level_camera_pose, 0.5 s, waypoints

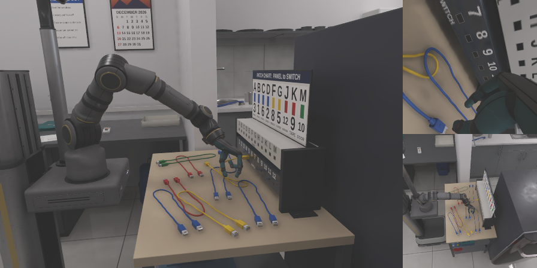R 86 327 810, -8 88 -46, 99 1 -15, 13, tips 12 22 104, 13 58 105, 5 36 62. Base. Camera 394, -1 23 97, 100 3 0
R522582452492588454599501485013t500500500i500500500m500500500 B500500500

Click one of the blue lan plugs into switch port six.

R519589445508577437599499511012
